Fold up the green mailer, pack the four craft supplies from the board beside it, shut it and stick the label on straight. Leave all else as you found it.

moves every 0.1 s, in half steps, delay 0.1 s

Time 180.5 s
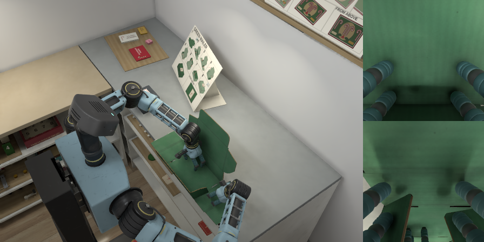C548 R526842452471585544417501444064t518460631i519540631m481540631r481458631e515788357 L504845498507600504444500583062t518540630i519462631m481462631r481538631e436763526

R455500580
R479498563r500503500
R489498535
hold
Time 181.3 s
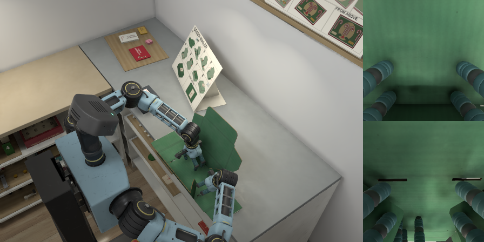C548 R518842464470585544417500444064t518460631i519540631m481540631r481462631e516791366 L504845498507600504444500583062t518540630i519462631m481462631r481538631e436763526

hold
hold
Rm500501500r500497500
hold
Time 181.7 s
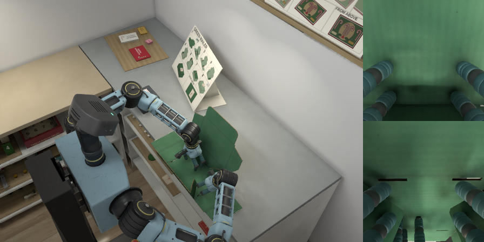C548 R518842464470585544417500444064t518460631i519540631m481540631r481462631e516791366 L504845498507600504444500583062t518540630i519462631m481462631r481538631e436763526

hold
Rr500497500
hold
hold
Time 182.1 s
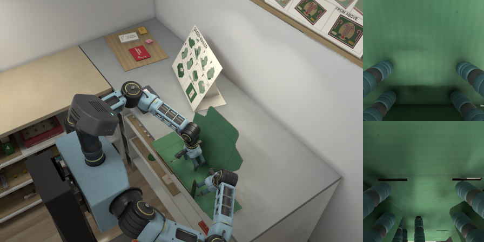C548 R518842464470585544417500444064t518460631i519540631m481540631r481460631e516791366 L504845498507600504444500583062t518540630i519462631m481462631r481538631e436763526

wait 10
Rm500502500
hold
hold
R501500498
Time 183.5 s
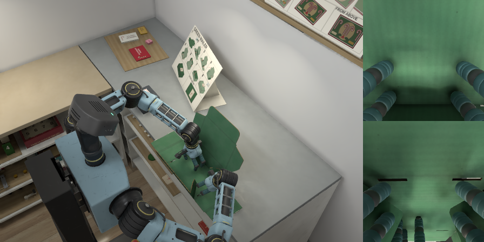C548 R518842464470585544417500444064t518460631i519540631m481540631r481460631e516791366 L504845498507600504444500583062t518540630i519462631m481462631r481538631e436763526

R505502475
R511502449
R523502431
R540500426
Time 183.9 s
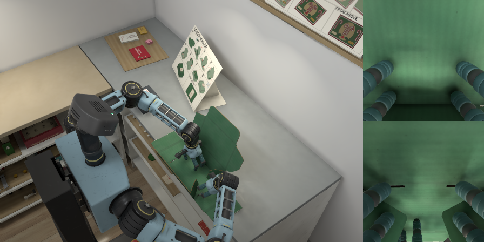C548 R520842457470585544417500444064t518460631i519540631m481541631r481459631e515789360 L504845498507600504444500583062t518540630i519462631m481462631r481538631e436763526

R554500425m500500501r500501500
R560498427497504500500m500499500 L496512499
R540476455490526502500 L496484499
R512446492482554503500e508466484 L496448499501502498500
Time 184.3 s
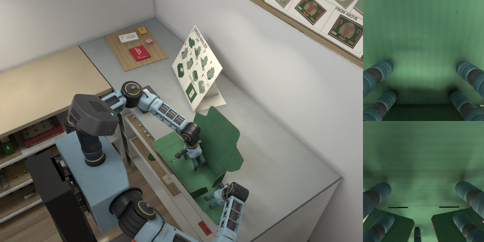C548 R529841445472585544415499447064t518460631i519540631m481540631r481459631e514785352 L504845498507600504444500583062t519540631i519462631m481462631r481538631e435763527

R485420524475574505500 L489416501501514493500i500499500
R474412535472584506500 L476400501499528489500t500501501i500498500m500499500r500502500
R475422537475576505500 L459400503498548483500
R478438533478564505500 L447400505497566479500t500501500
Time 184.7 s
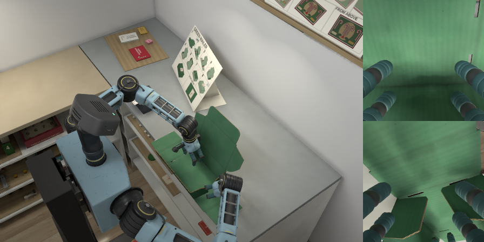C548 R527828450488591540401492489064t518460631i519540631m481540631r481460631e517780353 L501830498513599503456503590063t519540631i519461631m481461631r481539631e429755532

R482456532482554503500 L434412518495578475500m500499500
R482466532483548504500 L421428530493584474500
R479476535485546503500 L403458552493586474500
R475482539485546503500 L389484569493586474500
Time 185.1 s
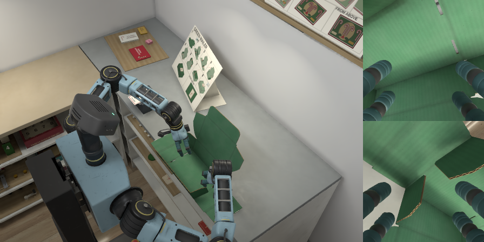C548 R525822455497594533403490520064t518460631i519540631m481540631r481460631e520780362 L489817502526596491502509600064t519540631i519460631m481460631r481540631e407752541

R473492542485546503500 L379508584494584472500
R473496545485546503500 L375522589494584472500
R472502547485546503500 L383550582494584472500
R472504547485546503500 L398578571496582473500
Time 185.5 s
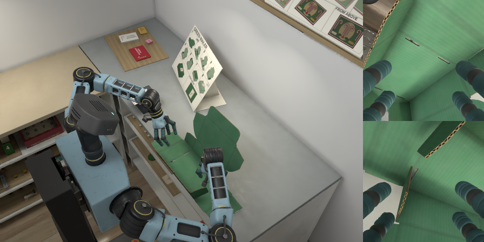C548 R520821462503597524412491546064t518460631i519540631m481540631r481460631e521782374 L469820515533590473550508586064t519540631i519460631m481460631r481540631e377758542

R473506548485546503500 L420614553495576475500
R473504548485546503500 L441634534497568479500e494526498
R473506548486546501500 L464608519497548485500e513518503
R473510548486544501500
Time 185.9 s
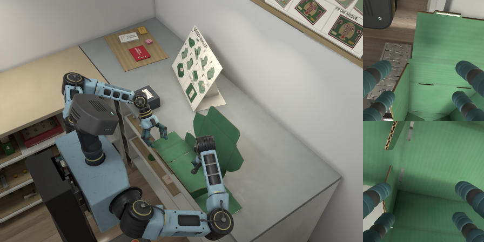C548 R516822471506599513428495569064t518460631i519540631m481540631r481460631e520782389 L458840523530585457580502559064t519540631i519460631m481460631r481540631e371762541

R479536542489538501500
R488566534490530502500
R497598523494520501500 L500498497503500500500
R506612515
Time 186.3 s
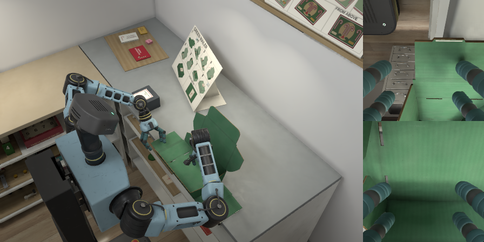C548 R513831477507600505443500582064t518460631i519540631m481540631r481460631e516785399 L457842523530585456583500556064t519540631i519460631m481460631r481540631e372763541

R506604505
R504580501
R500550497
hold
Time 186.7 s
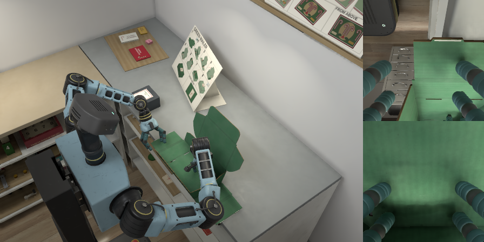C548 R514845479507600505444500583064t518460631i519539631m481540631r481460631e513790400 L457842523530585456583500556064t519540631i519460631m481460631r481540631e372763541

hold
hold
Rt501501501i500501501
hold
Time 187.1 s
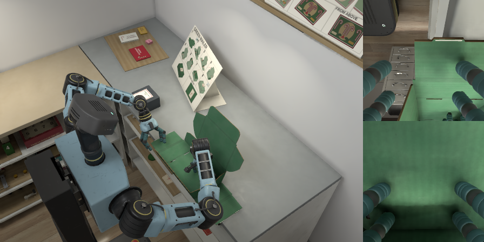C548 R514845479507600504444500583064t518460631i519539631m481540631r481460631e513790400 L457842523530585456583500556064t519540631i519460631m481460631r481540631e372763541

hold
Ri500502501 L503500497
hold
R499514494 L503500497
hold
Ri500502501
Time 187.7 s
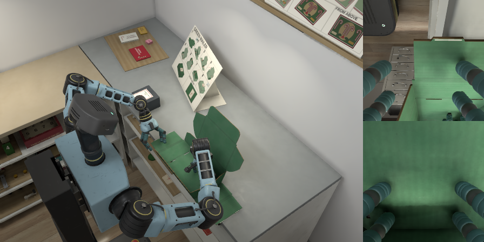C548 R514845479507600504444500583064t519460631i519540631m481540631r481460631e513790400 L457842523530585456583500556064t519540631i519460631m481460631r481540631e372763541

hold
L502498494
L517498470
Ri500502501 L536498444
L557498446
L575498471
